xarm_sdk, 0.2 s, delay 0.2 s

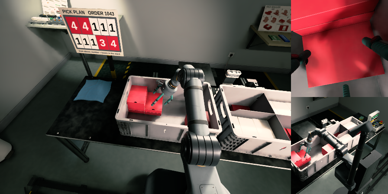R 680 211 80, -1 44 -90, 85 47 22, 128. Base. Head 10 49. Camera 17 183 871, 65 12 -75, 17 -98 0
arm.set_servo_cartesian([679.9, 210.8, 79.6, 166.1, -22.7, 124.4])
arm.set_gripper_position(850)
base.move(0.0, 0.0, 0.0)
head.move(10.0, 48.6)

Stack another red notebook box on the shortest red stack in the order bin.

arm.set_servo_cartesian([678.5, 190.5, 106.0, 166.2, -22.2, 124.8])
base.move(0.0, -0.2, 0.0)
